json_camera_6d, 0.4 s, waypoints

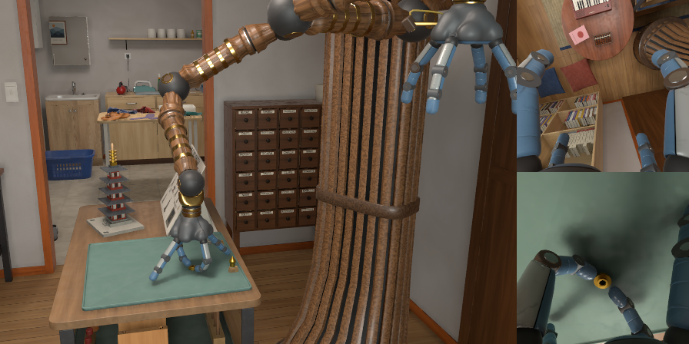R -209 306 1635, -1 97 25, 69 19 -70, 34, tips 0 -27 163, 144 0 160, 0 27 163, -146 0 158. L 391 -140 1002, -1 97 25, -72 -18 67, 195, tips 0 110 179, 110 0 179, 0 -110 179, -110 0 179. Base. Camera 721, 1 -97 -25
{"right": {"position": [-0.209, 0.306, 1.635], "rotation": [0.724, -0.165, 0.670, 0.690, 0.189, -0.699], "gripper": 0.034, "thumb": [0.000, -0.027, 0.163], "index": [0.144, 0.000, 0.160], "middle": [0.000, 0.027, 0.163], "ring": [-0.146, 0.000, 0.158]}, "left": {"position": [0.391, -0.140, 1.002], "rotation": [-0.697, 0.177, -0.695, -0.717, -0.180, 0.673], "gripper": 0.195, "thumb": [0.000, 0.110, 0.179], "index": [0.110, 0.000, 0.179], "middle": [0.000, -0.110, 0.179], "ring": [-0.110, 0.000, 0.179]}, "base": [0.000, 0.000, 0.000]}

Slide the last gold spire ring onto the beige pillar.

{"right": {"position": [-0.209, 0.307, 1.635], "rotation": [0.724, -0.165, 0.670, 0.690, 0.190, -0.699], "gripper": 0.018, "thumb": [0.000, -0.018, 0.163], "index": [0.146, 0.000, 0.158], "middle": [0.000, 0.018, 0.163], "ring": [-0.146, 0.000, 0.158]}, "left": {"position": [0.391, -0.140, 1.002], "rotation": [-0.697, 0.176, -0.695, -0.717, -0.180, 0.674], "gripper": 0.195, "thumb": [0.000, 0.110, 0.179], "index": [0.110, 0.000, 0.179], "middle": [0.000, -0.110, 0.179], "ring": [-0.110, 0.000, 0.179]}, "base": [0.000, 0.000, 0.000]}
